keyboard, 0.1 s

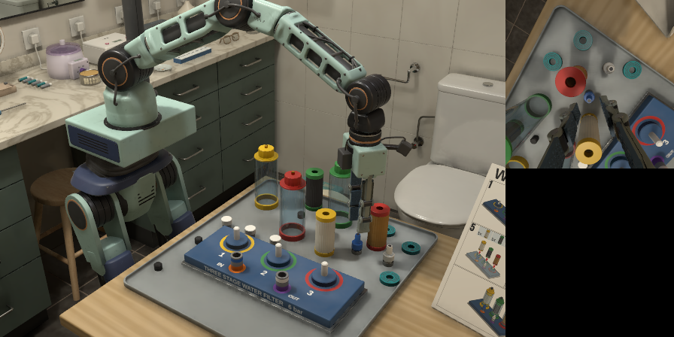R 215 696 1089, 0 100 0, 21 0 -98, 39. Base. Camera 794, -1 47 88, 100 2 0

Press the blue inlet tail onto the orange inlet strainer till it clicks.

> f1
